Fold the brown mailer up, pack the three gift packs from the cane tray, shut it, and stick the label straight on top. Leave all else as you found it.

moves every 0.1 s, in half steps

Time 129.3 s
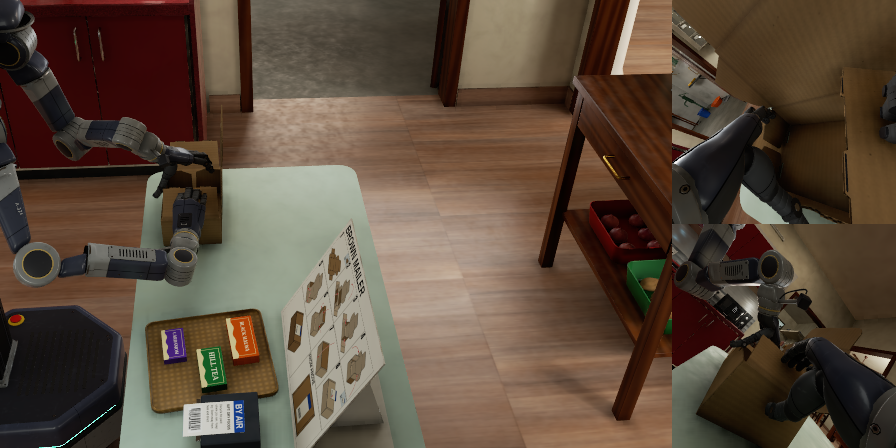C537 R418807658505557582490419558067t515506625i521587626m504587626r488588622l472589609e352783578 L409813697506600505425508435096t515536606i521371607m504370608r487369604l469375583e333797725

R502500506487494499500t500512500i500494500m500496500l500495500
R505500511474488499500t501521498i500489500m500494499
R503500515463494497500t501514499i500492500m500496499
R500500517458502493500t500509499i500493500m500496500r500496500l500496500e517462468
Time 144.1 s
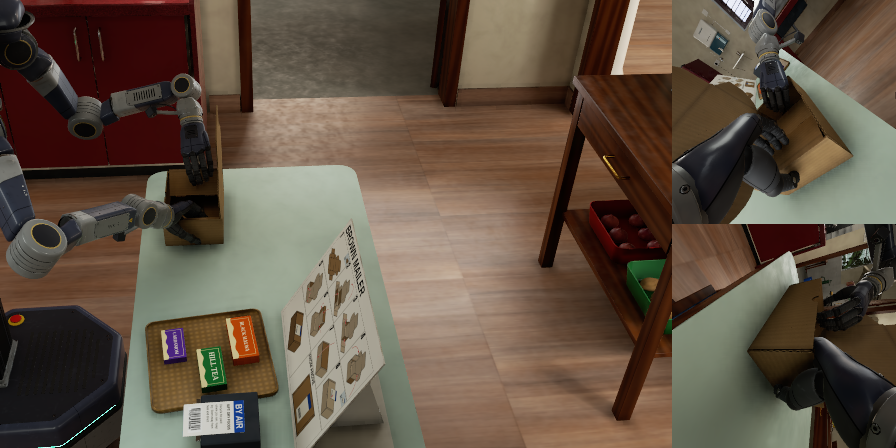C537 R421824657560580508491497600006t514534624i521555624m504556625r488556622l473557609e361759562 L415812707519598488489514598041t515483624i521426625m504427625r487430622l473428609e336792744

L498522501522496486500t500494500i500504500m500503500r500503500l500503500
L498524504513498481500t500494500i500504500m500503500r500503500l500503500
L500526503509498474500i500504500
L500526503508498470500t501495500i500505500m500503500r500503500l500503500
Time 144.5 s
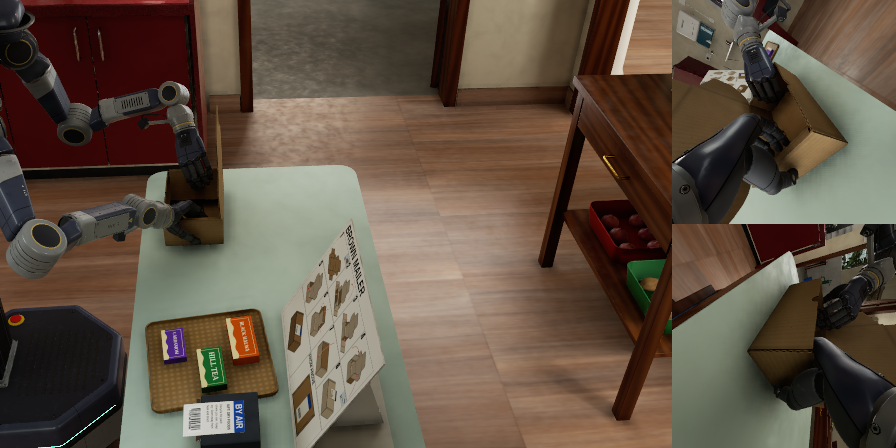C537 R421824657560580508491497600006t514534624i521555624m504556625r488556622l473557609e361760562 L415817708535594499487505599034t515479624i521429625m504430625r487433622l473431609e329795741

L498528501508498470500t501495500m500503500r500503500l500503500
L498528501508498470500t501493499i500506499m500503500r500503500l500503500
L500526500507498473500t501491499i500506499m500503500r500503500l500503500
L499524498505498477500t501490498i500506499m500503499l500503500
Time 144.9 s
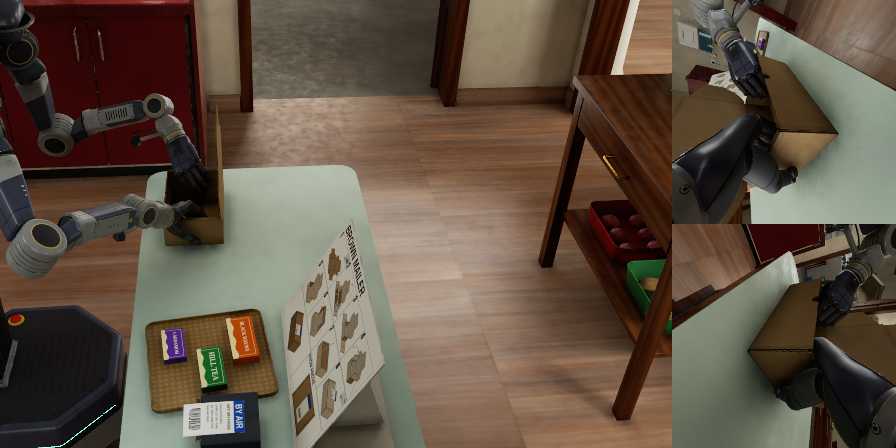C537 R421824657560580508491497600006t514534624i521555624m504556625r488556622l473557609e361759562 L416821708554584506486502599027t515476624i521434625m504434625r487437622l472435609e317800734

L499520498502500482500t501489498m500503499r500502500
L499516498501500487500t501493499i500502500m500502500
L499512498500500493500t501496499i500501500r500501500l500501500
Lt501497500i499500500m500499501
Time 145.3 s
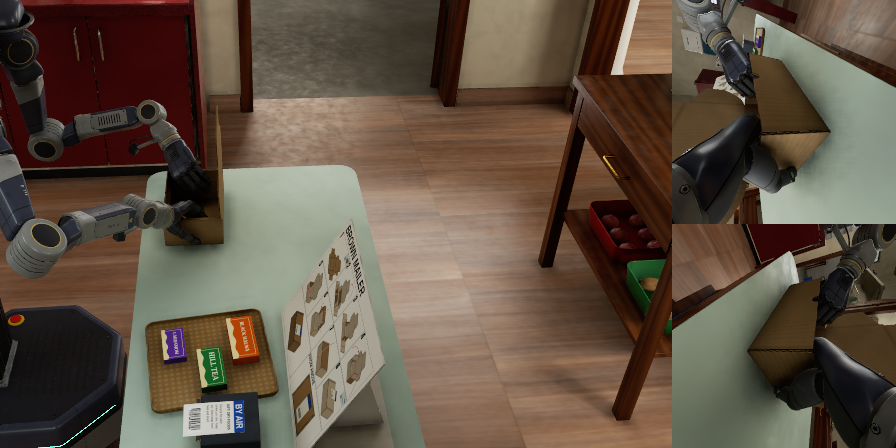C537 R421824657560580508491497600006t514534624i521555624m504556625r488556622l473557609e361759562 L416823708561579507486502599025t514476624i521434625m504436625r487438622l472437609e312801729

Lt502498500
Lt502499500
Lt502496499i500501500
L498510501t502485497i500506499m500503499
L499512506t502479494i500510497m500505498
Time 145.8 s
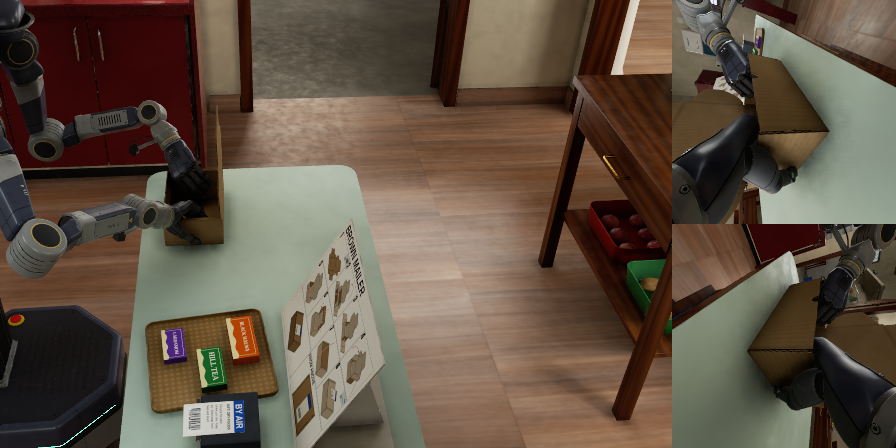C537 R421824657560580508491497600006t514534624i521555624m504556625r488556622l473557609e361759562 L416823708561579507486502599025t515475624i520434625m504435625r487438622l472437609e311801729

L497510507t503480494i500511497
L499510508t503479494i500514496m500507498r500502500l500502500
L499506508t503479494r500503500
L498504511501500502500t503479494i500515496m500507498r501505498
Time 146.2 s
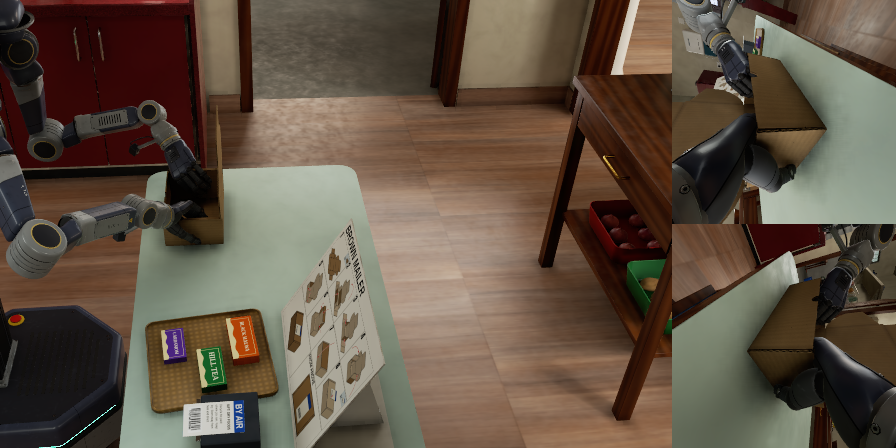C537 R421824657560580508491497600006t514535624i521555624m504556625r488556622l473557609e361759562 L416823709562578506487503599021t515472623i520434625m504436625r487439622l472438609e311801729

L498502511t503478493m500508497r501506498
L498500511t503478492i500517495
L500498510
L500494507t503476491i500517494m501509497l500502500
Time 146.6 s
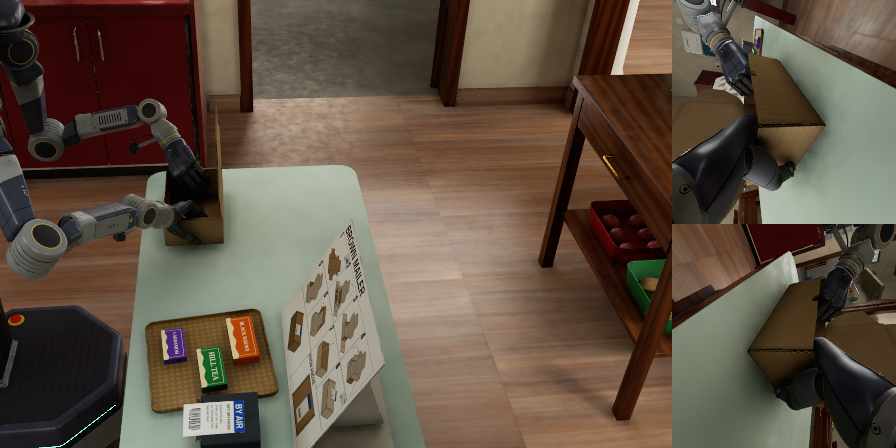C537 R421824657560580508491497600006t514535624i521555624m504556625r488557622l473557609e361759562 L416823710561579507487502599014t516468623i521438624m504439624r488441621l472439609e311801730

L501494504t502476491m501508498r500505498
L500494503t502476491i499515495m501508498l500503500
Lt502475490m500508498r500505498
L498496501t502474489i499513496m500507498l500503500
